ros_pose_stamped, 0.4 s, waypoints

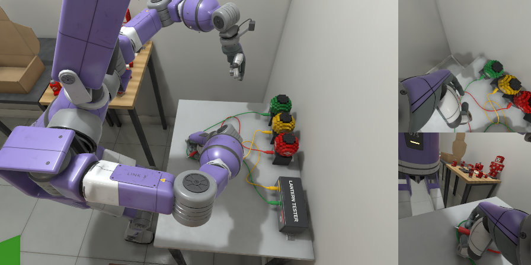R 353 55 -4, -23 -19 -95, -64 77 0, 9, tips 18 29 106, 18 64 107, 7 43 74, -10 40 66. L 510 251 202, 9 -73 -68, -30 -67 68, 9, tips 17 -30 106, 17 -65 108, 6 -43 74, -10 -40 66. Base. Camera 430 -422 823, -6 58 -81, 100 8 -2
right_pose: {position: {x: 0.3525, y: 0.0550, z: -0.0040}, orientation: {x: 0.335, y: -0.930, z: 0.052, w: 0.142}}
right_gripper: {position: 0.0094}
right_thumb: {thumb_x: 0.0178, thumb_y: 0.0294, thumb_z: 0.1061}
right_index: {index_x: 0.0180, index_y: 0.0644, index_z: 0.1074}
right_middle: {middle_x: 0.0066, middle_y: 0.0432, middle_z: 0.0742}
right_ring: {ring_x: -0.0100, ring_y: 0.0401, ring_z: 0.0659}
left_pose: {position: {x: 0.5100, y: 0.2506, z: 0.2021}, orientation: {x: 0.908, y: -0.124, z: 0.100, w: 0.387}}
left_gripper: {position: 0.0088}
left_thumb: {thumb_x: 0.0170, thumb_y: -0.0301, thumb_z: 0.1061}
left_index: {index_x: 0.0175, index_y: -0.0647, index_z: 0.1080}
left_middle: {middle_x: 0.0063, middle_y: -0.0432, middle_z: 0.0742}
left_ring: {ring_x: -0.0102, ring_y: -0.0402, ring_z: 0.0655}
base: {forward: 0.0000, left: 0.0000, turn_left: 0.000}

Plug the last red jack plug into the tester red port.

right_pose: {position: {x: 0.3526, y: 0.0550, z: -0.0066}, orientation: {x: 0.335, y: -0.930, z: 0.052, w: 0.142}}
right_gripper: {position: 0.0039}
right_thumb: {thumb_x: 0.0171, thumb_y: 0.0334, thumb_z: 0.1067}
right_index: {index_x: 0.0180, index_y: 0.0603, index_z: 0.1082}
right_middle: {middle_x: 0.0066, middle_y: 0.0432, middle_z: 0.0743}
right_ring: {ring_x: -0.0100, ring_y: 0.0401, ring_z: 0.0660}
left_gripper: {position: 0.0085}
left_thumb: {thumb_x: 0.0170, thumb_y: -0.0300, thumb_z: 0.1062}
left_index: {index_x: 0.0175, index_y: -0.0645, index_z: 0.1079}
left_middle: {middle_x: 0.0062, middle_y: -0.0435, middle_z: 0.0738}
left_ring: {ring_x: -0.0103, ring_y: -0.0402, ring_z: 0.0656}
